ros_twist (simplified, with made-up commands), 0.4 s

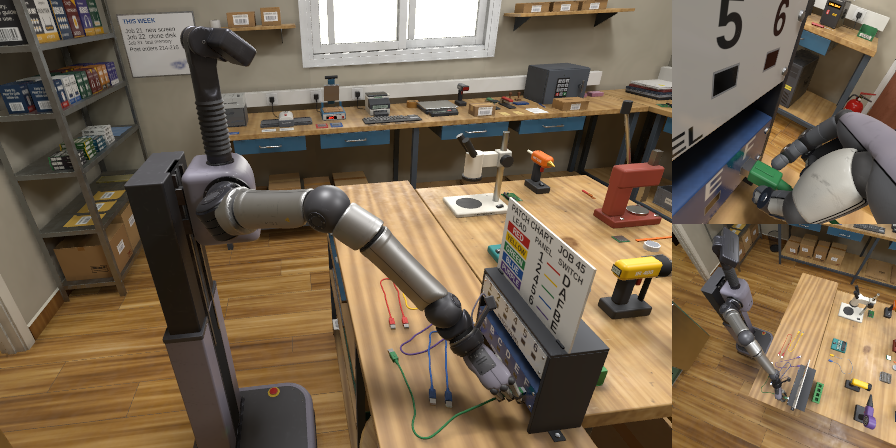R 613 -520 77, 55 -1 -84, 8 -99 7, 10, tips 13 24 104, 13 56 105, 6 38 53, -9 36 47. Base. Camera 248 -1016 737, 8 88 -47, 99 -11 -4

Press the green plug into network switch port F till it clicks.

twist: {linear: {x: -0.028, y: -0.002, z: -0.003}, angular: {x: 0.12, y: -0.06, z: -0.14}}
gripper: {position: 0.012}
thumb: {thumb_x: -0.001, thumb_y: 0.003, thumb_z: 0.002}
index: {index_x: 0.000, index_y: -0.002, index_z: 0.001}
middle: {middle_x: -0.001, middle_y: -0.003, middle_z: 0.015}
ring: {ring_x: 0.000, ring_y: -0.003, ring_z: 0.013}
cmd_vel: {linear: {x: 0.000, y: 0.000}, angular: {z: 0.000}}
